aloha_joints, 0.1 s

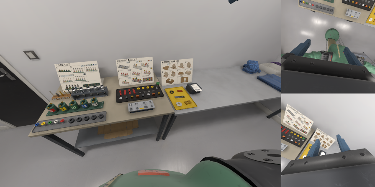R joints 24 107 7 122 87 -55 -9, 636 -520 758, 88 3 -47, 37 -66 65, 55. L joints 161 53 -106 111 -35 113 -116, 420 260 870, 0 0 -100, 0 -100 0, 110. Torso joints 829. Base. Head -10 45. Camera 137 -16 740, 69 -12 -71, -17 -98 0
[2.804, 0.933, -1.843, 1.943, -0.608, 1.968, -2.026, 1.00, 0.427, 1.876, 0.115, 2.122, 1.510, -0.951, -0.165, 0.50, 0.829, 0.000, 0.000, 0.000, -0.175, 0.784]

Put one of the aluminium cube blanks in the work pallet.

[2.804, 0.933, -1.843, 1.943, -0.608, 1.968, -2.026, 1.00, 0.514, 1.802, 0.035, 2.157, 1.354, -0.840, -0.298, 0.50, 0.829, 0.000, 0.000, 0.000, -0.175, 0.784]
